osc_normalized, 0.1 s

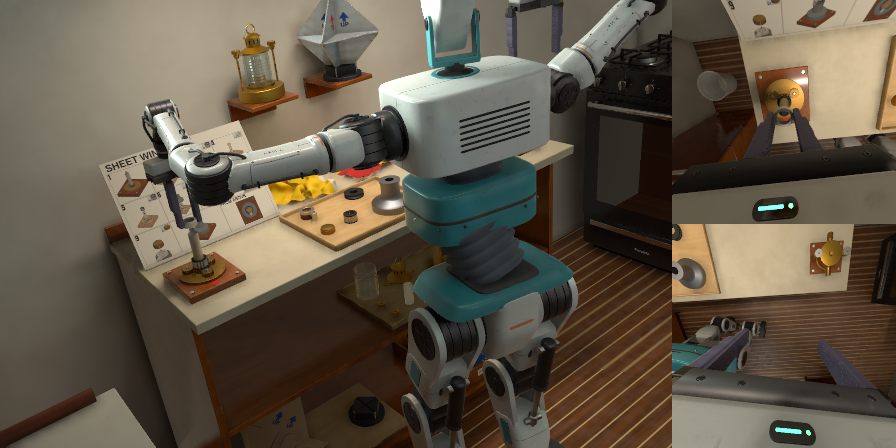R 311 -402 1218, 0 0 -100, 0 -100 0, 128. L 361 574 1018, 0 0 -100, 24 -97 0, 34. Base. Camera -1112 752 1648, 84 -31 -44, -40 -90 -13

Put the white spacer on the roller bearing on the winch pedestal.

[0.000, 0.000, 0.000, 0.000, 0.000, 0.000, -1.00, 0.000, -0.002, -0.025, 0.000, 0.000, 0.000, 0.61, 0.000, 0.000, 0.000]
